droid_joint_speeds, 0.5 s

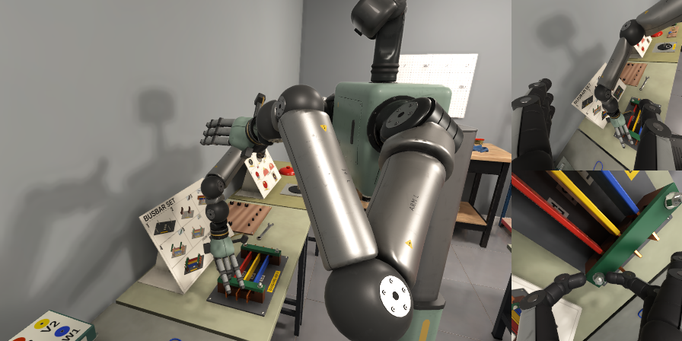R joints 71 20 -105 82 -62 -7 34, 480 -61 899, -8 12 -99, -43 89 15, 25, tips 0 -24 130, 23 102 129, 0 19 130, -23 103 129. L joints 42 49 -11 144 -69 0 163, 432 47 1382, 37 -85 -37, -88 -21 -42, 126, tips 0 76 145, 23 -74 147, 0 -74 147, -23 -74 147. Torso joints 929. Base. Camera 395 782 1548, -2 -95 -31, -100 2 1

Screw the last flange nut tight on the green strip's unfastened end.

[0.26, -0.35, -0.46, -0.28, 0.01, 0.50, -1.69, 0.83, 0.000, 0.004, -0.003, 0.000, 0.000, 0.000, 0.000, 0.000, 0.000, 0.000, 0.000, 0.000, 0.01, 0.00, 0.00, 0.01, 0.00, 0.00, 0.02, 0.00, 0.000, 0.000, 0.000, 0.000, 0.000, 0.000, 0.000, 0.000, 0.000, 0.000, 0.000, 0.000, -0.001, 0.000, 0.000, 0.000]
